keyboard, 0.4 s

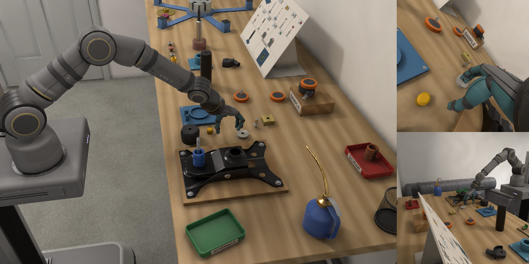R 93 778 958, 0 100 0, 94 0 34, 58, tips 12 4 105, 20 75 106, 5 75 106. Base. Camera 817, -1 64 77, 100 1 0

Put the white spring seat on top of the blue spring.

> d41 f1 w4 e1
